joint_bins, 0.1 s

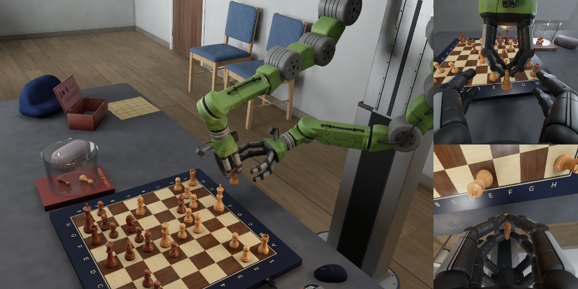R joints -7 37 33 11 46 -121 147, 567 -113 133, -30 4 -95, -13 -99 0, 0, tips 18 -6 146, 18 7 146, -18 14 146, -18 -9 147. L joints -54 -11 22 75 101 57 -30, 510 -105 143, 92 -12 -37, -13 -99 0, 104, tips 18 60 146, 18 -60 147, -18 -60 147, -18 60 147. Torso joints 780. Camera 1260 787 838, -51 -72 -47, -83 55 5

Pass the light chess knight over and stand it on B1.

128 128 128 128 128 128 128 0 128 128 128 128 128 128 128 128 128 128 128 128 132 135 125 121 128 122 131 211 128 128 128 128 128 128 128 128 128 128 128 128 128
